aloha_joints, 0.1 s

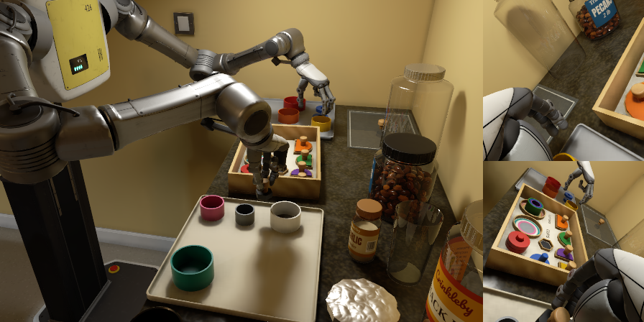R joints 53 58 -51 100 91 -60 -26, 659 -213 115, -1 0 -100, 34 94 0, 16, tips 16 34 134, 26 66 135, 7 67 135, -11 45 63. L joints 35 37 -15 93 44 -77 0, 730 324 94, 2 3 -100, -90 43 -1, 80, tips 11 -3 134, 26 -99 136, 7 -99 135, -10 -43 71. Torso joints 865. Base. Camera 783 -948 573, -20 85 -48, 97 22 -1
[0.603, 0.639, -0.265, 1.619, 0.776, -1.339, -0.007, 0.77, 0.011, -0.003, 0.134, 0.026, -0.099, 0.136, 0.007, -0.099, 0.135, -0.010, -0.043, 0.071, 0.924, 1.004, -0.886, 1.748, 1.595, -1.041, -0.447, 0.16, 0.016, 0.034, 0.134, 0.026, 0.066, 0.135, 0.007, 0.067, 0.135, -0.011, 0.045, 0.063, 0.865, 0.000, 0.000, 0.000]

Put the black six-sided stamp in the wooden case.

[0.646, 0.640, -0.253, 1.466, 0.810, -1.284, -0.058, 0.77, 0.011, -0.003, 0.134, 0.026, -0.099, 0.136, 0.007, -0.099, 0.135, -0.010, -0.043, 0.070, 0.965, 0.925, -0.924, 1.761, 1.532, -1.037, -0.376, 0.01, 0.016, 0.039, 0.132, 0.025, 0.064, 0.135, 0.007, 0.064, 0.134, -0.011, 0.045, 0.062, 0.863, 0.000, 0.000, 0.000]
